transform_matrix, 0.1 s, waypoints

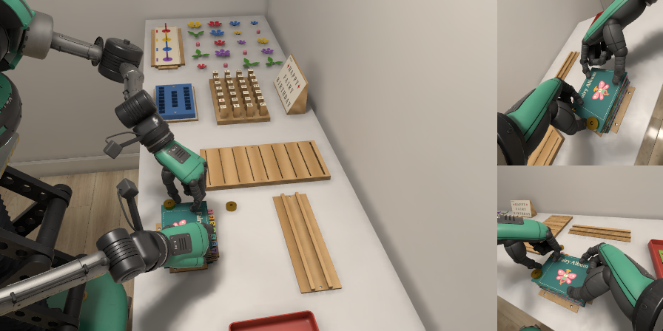R 459 -187 59, -8 67 -74, 99 12 0, 38, tips 18 10 125, 16 84 125, 6 44 72, -10 41 65, -22 39 58. L 461 -100 61, 2 -2 -100, -84 54 -3, 18, tips 8 -21 123, 17 -63 123, 6 -44 71, -10 -40 63, -21 -39 57. Base. Camera 503 -803 719, 10 78 -62, 99 -11 2
right matrix: -0.090 0.993 -0.079 0.459 0.731 0.120 0.672 -0.187 0.676 0.003 -0.737 0.059; gripper: 0.038; thumb: 0.018 0.010 0.125; index: 0.016 0.084 0.125; middle: 0.006 0.044 0.072; ring: -0.010 0.041 0.065; little: -0.022 0.039 0.058
left matrix: -0.536 -0.844 0.018 0.461 -0.844 0.536 -0.021 -0.100 0.008 -0.027 -1.000 0.061; gripper: 0.018; thumb: 0.008 -0.021 0.123; index: 0.017 -0.063 0.123; middle: 0.006 -0.044 0.071; ring: -0.010 -0.040 0.063; little: -0.021 -0.039 0.057
base: 0.000 0.000 0.000

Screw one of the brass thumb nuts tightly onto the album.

right matrix: -0.087 0.993 -0.082 0.459 0.734 0.120 0.669 -0.189 0.674 -0.003 -0.739 0.056; gripper: 0.037; thumb: 0.015 0.011 0.125; index: 0.015 0.084 0.125; middle: 0.006 0.044 0.071; little: -0.021 0.039 0.057
left matrix: -0.533 -0.846 0.009 0.470 -0.846 0.532 -0.035 -0.075 0.025 -0.026 -0.999 0.077; gripper: 0.022; thumb: 0.018 -0.021 0.124; index: 0.015 -0.074 0.125; middle: 0.006 -0.044 0.074; ring: -0.010 -0.040 0.066; little: -0.021 -0.039 0.059
